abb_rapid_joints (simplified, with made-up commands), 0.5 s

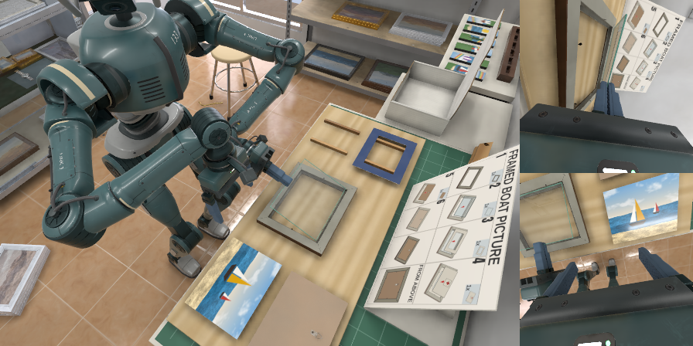R joints 79 42 -65 109 -100 106 -118, 459 -178 180, 15 0 -99, 0 -100 0, 110. L joints 83 11 -117 109 5 -95 -153, 505 1 82, 95 0 -32, 32 0 95, 1. Torso joints 407. Base. Camera 741 -495 792, -35 53 -78, 85 53 -2
T_ROB_R: MoveAbsJ [79.3,42.2,-64.5,109.1,-100.1,106.1,-117.6], v10, fine, tool0;
T_ROB_R: g_MoveTo 110.0;
T_ROB_L: MoveAbsJ [82.8,10.7,-116.8,109.2,5.3,-94.7,-153.2], v10, fine, tool0;
T_ROB_L: g_MoveTo 1.3;
Set_torso [406.5];
Set_base [0.0,0.0,0.0];

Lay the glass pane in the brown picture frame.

T_ROB_L: MoveAbsJ [81.6,10.5,-117.6,107.0,4.9,-92.9,-152.6], v30, fine, tool0;
T_ROB_L: g_MoveTo 16.3;
